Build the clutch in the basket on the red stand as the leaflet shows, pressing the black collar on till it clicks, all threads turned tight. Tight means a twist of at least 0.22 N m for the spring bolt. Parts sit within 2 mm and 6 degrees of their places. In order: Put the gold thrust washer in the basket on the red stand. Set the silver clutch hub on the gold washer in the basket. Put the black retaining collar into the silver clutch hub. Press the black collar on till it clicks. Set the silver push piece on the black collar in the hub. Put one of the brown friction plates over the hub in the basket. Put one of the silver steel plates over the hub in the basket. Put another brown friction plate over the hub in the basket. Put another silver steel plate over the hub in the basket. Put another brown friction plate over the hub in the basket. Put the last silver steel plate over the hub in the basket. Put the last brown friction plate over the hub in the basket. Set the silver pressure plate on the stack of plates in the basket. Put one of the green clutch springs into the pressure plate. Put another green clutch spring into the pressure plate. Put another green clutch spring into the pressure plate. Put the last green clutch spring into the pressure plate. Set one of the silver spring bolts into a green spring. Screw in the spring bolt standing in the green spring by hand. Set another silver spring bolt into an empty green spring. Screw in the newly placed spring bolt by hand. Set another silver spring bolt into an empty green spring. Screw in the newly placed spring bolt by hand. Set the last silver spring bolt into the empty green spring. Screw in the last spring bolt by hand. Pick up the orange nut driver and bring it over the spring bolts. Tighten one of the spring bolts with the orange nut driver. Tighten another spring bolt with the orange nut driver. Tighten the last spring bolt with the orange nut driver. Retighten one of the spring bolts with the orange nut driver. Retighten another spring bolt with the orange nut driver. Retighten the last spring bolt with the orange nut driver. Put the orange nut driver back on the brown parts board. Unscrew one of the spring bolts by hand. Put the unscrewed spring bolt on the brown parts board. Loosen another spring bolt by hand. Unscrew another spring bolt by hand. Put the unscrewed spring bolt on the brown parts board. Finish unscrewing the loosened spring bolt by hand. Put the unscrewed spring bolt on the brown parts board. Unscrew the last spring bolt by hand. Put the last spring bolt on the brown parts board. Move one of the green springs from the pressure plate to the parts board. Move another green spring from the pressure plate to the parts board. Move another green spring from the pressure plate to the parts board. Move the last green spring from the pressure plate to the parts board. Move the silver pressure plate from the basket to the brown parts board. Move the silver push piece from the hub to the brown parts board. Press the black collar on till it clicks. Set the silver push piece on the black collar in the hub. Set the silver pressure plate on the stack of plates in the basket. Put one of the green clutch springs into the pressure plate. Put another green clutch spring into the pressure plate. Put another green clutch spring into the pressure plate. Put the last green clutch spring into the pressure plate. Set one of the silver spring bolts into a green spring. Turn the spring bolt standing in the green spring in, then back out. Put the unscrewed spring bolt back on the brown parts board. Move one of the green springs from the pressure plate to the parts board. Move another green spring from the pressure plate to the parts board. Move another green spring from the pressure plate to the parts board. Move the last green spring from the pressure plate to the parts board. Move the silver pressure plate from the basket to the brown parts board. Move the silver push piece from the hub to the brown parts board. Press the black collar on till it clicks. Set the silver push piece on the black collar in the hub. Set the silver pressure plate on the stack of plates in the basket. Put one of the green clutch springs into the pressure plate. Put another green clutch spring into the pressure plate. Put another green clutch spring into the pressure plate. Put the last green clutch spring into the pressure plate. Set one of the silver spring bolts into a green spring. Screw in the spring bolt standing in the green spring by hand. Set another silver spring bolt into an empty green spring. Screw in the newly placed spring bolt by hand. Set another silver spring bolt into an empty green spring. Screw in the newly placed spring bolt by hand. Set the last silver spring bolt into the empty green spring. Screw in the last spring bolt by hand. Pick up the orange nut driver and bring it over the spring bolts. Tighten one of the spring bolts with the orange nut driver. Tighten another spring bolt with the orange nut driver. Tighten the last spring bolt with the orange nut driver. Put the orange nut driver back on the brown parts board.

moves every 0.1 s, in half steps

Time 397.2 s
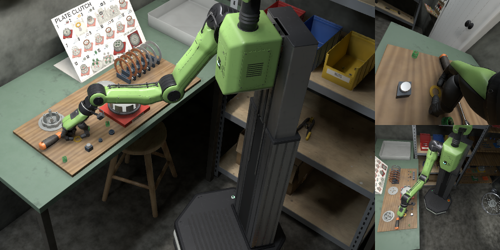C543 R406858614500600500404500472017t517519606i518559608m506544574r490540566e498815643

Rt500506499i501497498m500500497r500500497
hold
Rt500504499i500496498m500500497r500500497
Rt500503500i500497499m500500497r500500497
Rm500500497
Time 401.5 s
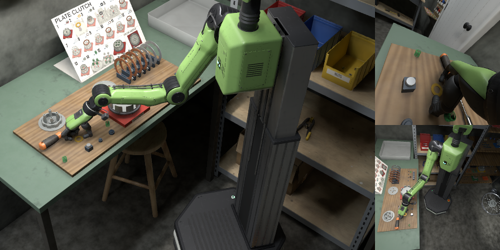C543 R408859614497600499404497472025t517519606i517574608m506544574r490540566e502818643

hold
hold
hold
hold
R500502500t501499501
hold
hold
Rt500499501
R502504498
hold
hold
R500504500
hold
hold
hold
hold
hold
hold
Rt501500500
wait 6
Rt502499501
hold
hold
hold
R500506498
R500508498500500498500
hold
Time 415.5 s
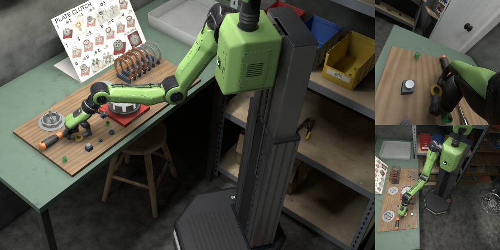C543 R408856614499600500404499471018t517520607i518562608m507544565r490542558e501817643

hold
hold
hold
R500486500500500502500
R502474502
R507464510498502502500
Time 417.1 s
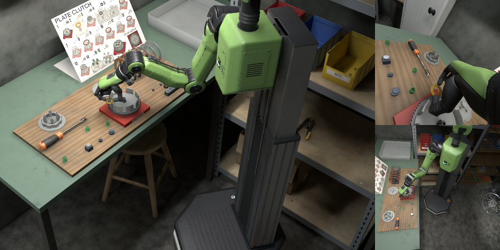C543 R438836649497600498401498512018t517520607i518562608m507544565r490542558e521826670

R574496566502526498500
R557500549504520498500
R538500532502512498500
R517500515502506498500
hold
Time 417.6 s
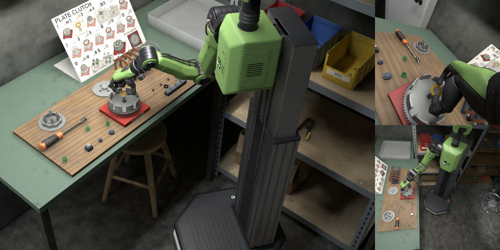C543 R449835658498600500403498525018t517520607i518562608m507544565r490542558e531825683

R500500500
hold
hold
R502510500
R502522502498500502500
R502530502
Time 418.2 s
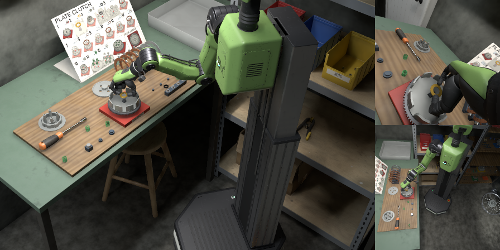C543 R449838658498600499403498525018t517520607i518562608m507544565r490542558e532825683

R502530502498500502500
R502528500498498500500
R500526498
R500524498500498500500
R500520500500498502500
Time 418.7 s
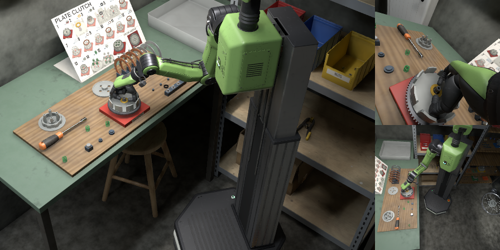C543 R450845658498600498403498523018t517520607i518562608m507544565r490542558e536825684

R500512500500498502500t498502499m500501499
hold
hold
hold
Rt500501500i500498499
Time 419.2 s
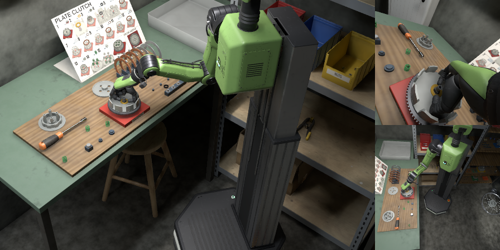C543 R449846658497600498403498522018t516520607i518562608m507545564r490542558e537825684

Rt501500500i500499500
Rt500498500i500502500
Rt499497500i500503500
Rt499496501i499507500m500500501r500500501
Rt500499500i499510500m500499505r500499504
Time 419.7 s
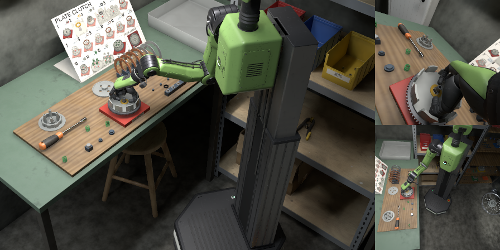C543 R449846658497600498403498522024t516517607i518567608m507545565r490542558e537825684

Rt501502499m500500506r500499505
Ri499506500m500499505r500499505
R498492500t501502499i499505499m500499503
R498480500500504498500t500501500
R498460498500506498500t500502500i499503500m500500501
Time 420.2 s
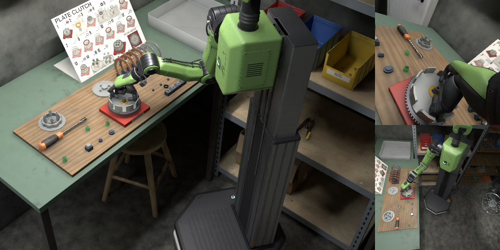C543 R450843659497600498403498524024t517520606i517574607m507543571r490541564e537825684

R498442498500508500500i500500501
R500436498500506502500i500499500m500500502r500500501
R502448500500502506500i500498500r500500502
R502468500m500500502
R500486500
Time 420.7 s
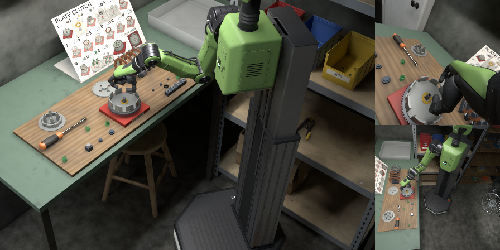C543 R450831658494600499404495527022t517521606i517573608m507543574r490541566e530824685

R500496500500500500500
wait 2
R500500500
hold
Rt501498504i500503506m499500505
Rt502490513i501514515m499505523
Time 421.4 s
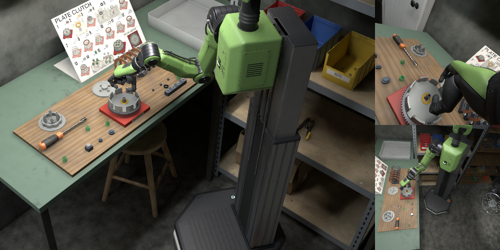C543 R450831658494600499404495527024t517520609i516575612m506543577r490541566e530824684

Rt501478517i503525516m498528544
Rt500471512i506524510m499552543
Rt498477504i506517502m499553526
Rt497488499m503537507
Ri502503499m502517500
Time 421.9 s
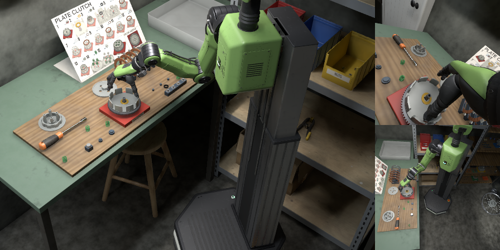C543 R450831658494600499404495527096t516489623i523604625m505603626r490541566e530824684

hold
hold
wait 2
R486502497500498500500t500506501i500499500m500499500
R467504492t500510503i500497501m500496501r500500499
R441506485500494500500t500504501i501500500m500499500r500499500
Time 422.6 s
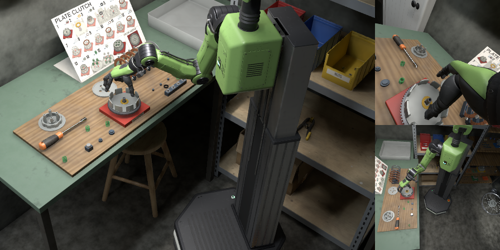C543 R445832657494600499404495526093t515494625i523600626m506604626r490541565e528824683

R419506481502492498500t500499500i501503499m500497500
R402506475502490498500i500502499
R394506472500490498500i500501500
R394506472500490498500
R392506472500488498500i500502499
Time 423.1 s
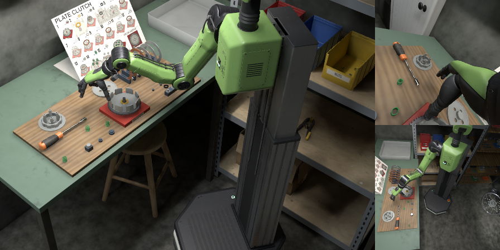C543 R420834651498600499401498517095t515492624i524602626m506602625r490540566e509821670

R392506472502488498500
R392506472500488500500
R392504472500488500500
R394504472500488500500
R398502472500488500500
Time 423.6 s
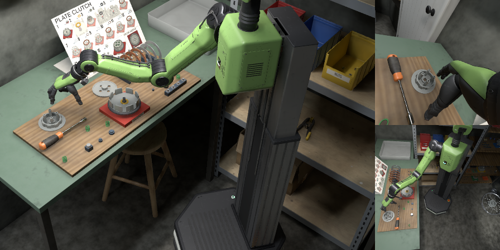C543 R392835643500600500400500506095t515492624i524602625m506602625r490540566e488808658

R408500473500490500500
R431498480500492500500
R455498488500494502500
R480500495
hold
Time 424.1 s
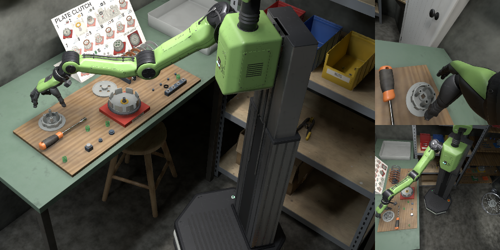C543 R379835639500600500400500501095t515492624i524602625m506602625r490540566e476794653

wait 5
R500500502
hold
hold
hold
R500514496
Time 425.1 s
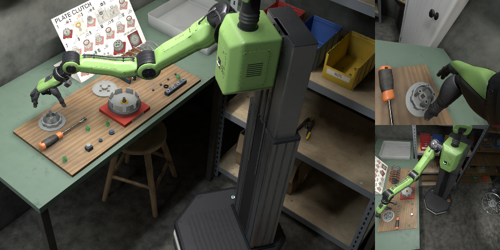C543 R379835640500600500400500501095t515492624i524602625m506602625r490540566e476795653

R498530494500498500500
R497546490500496498500
R498552492500496500500
R500552494
R500546498500498500500
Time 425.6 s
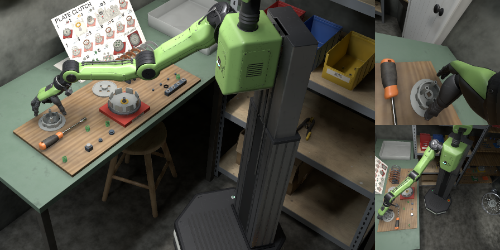C543 R379846638500600500400500499095t515492624i524602625m506602625r490540566e476794651

R500536500
R500530500
R500518500
hold
hold
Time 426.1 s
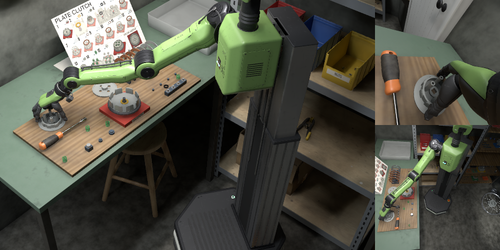C543 R379852638500600500400500498095t515492624i524602625m506602625r490540566e475793651

Rt500504500i500495500m500496500
Rt500505500i500494500m500495500
Ri500495500m500495500
Rt500504500i500495500m500495500
Rt500505500i500495500m500495500
Rt500505500i500495500m500495500
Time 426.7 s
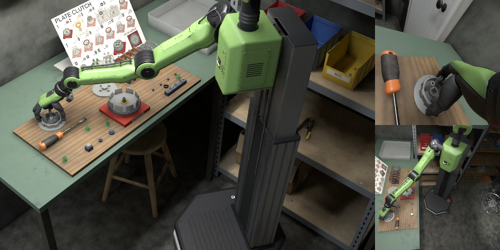C543 R379852638500600500400500498080t515499624i523593625m506594625r490540566e475793651

Rt500499500i500499500m500495500
Rt500499500m500495500
Rt500506501i500497501m500498500
Rt501520501i500491501m500494500r500501498
Rt501531499i499486500m500489499r500500497
Rt501533498i499484500m500486499r500500497
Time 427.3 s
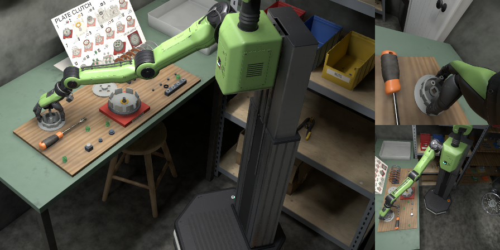C543 R379852638500600500400500498073t516502625i525589626m505592625r490540563e475793651

Rt501530498i498487500m501484498r500500497
R500490500i498487500r500500497
R500478500r500500497
R500464500r500501497
R500456500
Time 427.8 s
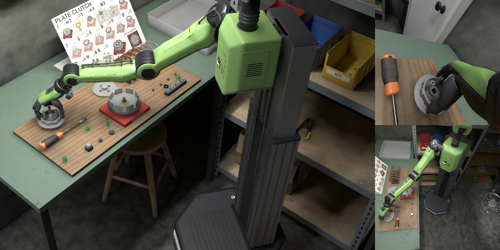C543 R379848638500600500400500498073t516503625i525589626m505592625r490541559e475794651

R500458500r500501498
R500468500500502500500
R500482498r500501498
R500494498500500500500
hold
hold
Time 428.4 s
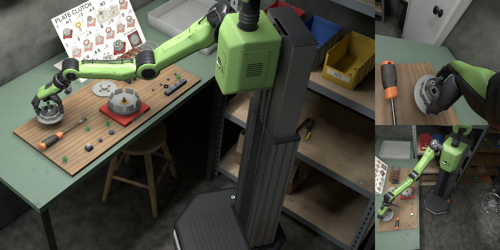C543 R379842638500600500400500499073t516503625i525589626m505592625r490542556e475794652

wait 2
R500494500
R500480500e500482500
R500462500e500466500
R502452500e500456500
R502456500e502456500
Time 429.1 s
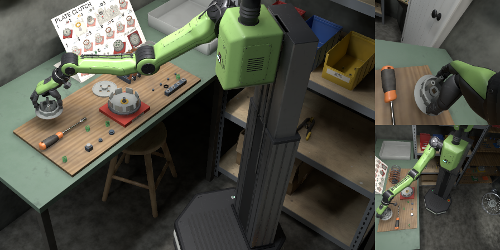C543 R379835638500600500400500499073t516503625i525589626m505592625r490542556e475789652

R502466500e500464500
R500484500
Ri497486499r500501499
hold
hold
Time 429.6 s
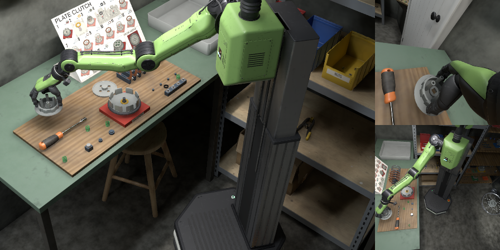C543 R379832638500600500400500499073t516502625i524589625m505591625r490543555e475784652

hold
R514496503500502500500
R531496510500504500500
R559500519500506500500
R584496525500510500500
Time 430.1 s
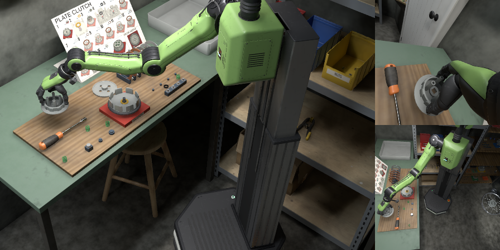C543 R387832641500600500400500502073t516502625i524589625m505591625r490543555e481791654

R602496528500510498500
R608492530500512498500
R610492530500512500500
R610492530500510500500
R610492528500510500500t500530497i497486500m502485498
